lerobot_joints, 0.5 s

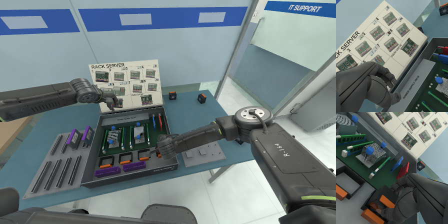R joints 79 11 -115 110 31 -72 103, 417 65 61, -1 2 -100, 97 26 0, 32, tips 13 17 104, 19 61 105, 7 61 105, -8 28 56, -18 34 44. L joints 112 69 -122 108 66 -49 50, 544 330 216, 0 0 -100, -100 0 0, 18, tips 13 -24 104, 20 -54 105, 6 -55 105, -8 -34 56, -18 -33 50. Torso joints 767. Base. Camera 133 8 632, 69 5 -72, 8 -100 0
{"right_j1.pos": 79.0, "right_j2.pos": 11.1, "right_j3.pos": -114.7, "right_j4.pos": 109.5, "right_j5.pos": 30.7, "right_j6.pos": -72.3, "right_j7.pos": 103.3, "right_grip.pos": 39, "right_thumb_x.pos": 12.7, "right_thumb_y.pos": 16.6, "right_thumb_z.pos": 104.4, "right_index_x.pos": 19.4, "right_index_y.pos": 60.6, "right_index_z.pos": 105.1, "right_middle_x.pos": 6.5, "right_middle_y.pos": 60.8, "right_middle_z.pos": 104.7, "right_ring_x.pos": -8.2, "right_ring_y.pos": 27.6, "right_ring_z.pos": 56.4, "right_little_x.pos": -18.1, "right_little_y.pos": 33.7, "right_little_z.pos": 43.5, "left_j1.pos": 112.1, "left_j2.pos": 69.0, "left_j3.pos": -121.9, "left_j4.pos": 108.2, "left_j5.pos": 65.7, "left_j6.pos": -49.2, "left_j7.pos": 49.9, "left_grip.pos": 22, "left_thumb_x.pos": 12.8, "left_thumb_y.pos": -24.3, "left_thumb_z.pos": 104.0, "left_index_x.pos": 19.8, "left_index_y.pos": -54.3, "left_index_z.pos": 104.8, "left_middle_x.pos": 5.7, "left_middle_y.pos": -54.6, "left_middle_z.pos": 104.9, "left_ring_x.pos": -8.4, "left_ring_y.pos": -33.6, "left_ring_z.pos": 55.8, "left_little_x.pos": -17.9, "left_little_y.pos": -33.1, "left_little_z.pos": 49.7, "t1.pos": 767.0, "forward.pos": 0.0, "left.pos": 0.0, "turn_left.pos": 0.0}

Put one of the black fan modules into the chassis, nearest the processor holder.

{"right_j1.pos": 76.6, "right_j2.pos": 10.5, "right_j3.pos": -115.8, "right_j4.pos": 106.6, "right_j5.pos": 28.5, "right_j6.pos": -70.7, "right_j7.pos": 103.6, "right_grip.pos": 21, "right_thumb_x.pos": 17.8, "right_thumb_y.pos": 58.3, "right_thumb_z.pos": 85.9, "right_index_x.pos": 17.3, "right_index_y.pos": 38.8, "right_index_z.pos": 98.0, "right_middle_x.pos": 4.7, "right_middle_y.pos": 39.7, "right_middle_z.pos": 95.9, "right_ring_x.pos": -8.2, "right_ring_y.pos": 27.7, "right_ring_z.pos": 56.5, "right_little_x.pos": -17.6, "right_little_y.pos": 33.8, "right_little_z.pos": 44.0, "left_j1.pos": 111.8, "left_j2.pos": 68.6, "left_j3.pos": -121.9, "left_j4.pos": 107.3, "left_j5.pos": 66.2, "left_j6.pos": -48.8, "left_j7.pos": 49.5, "left_grip.pos": 22, "left_thumb_x.pos": 12.9, "left_thumb_y.pos": -24.8, "left_thumb_z.pos": 104.1, "left_index_x.pos": 19.8, "left_index_y.pos": -55.1, "left_index_z.pos": 105.7, "left_middle_x.pos": 5.8, "left_middle_y.pos": -54.5, "left_middle_z.pos": 104.9, "left_ring_x.pos": -8.7, "left_ring_y.pos": -33.2, "left_ring_z.pos": 55.9, "left_little_x.pos": -17.7, "left_little_y.pos": -33.0, "left_little_z.pos": 49.7, "t1.pos": 766.6, "forward.pos": 0.0, "left.pos": 0.1, "turn_left.pos": 0.0}
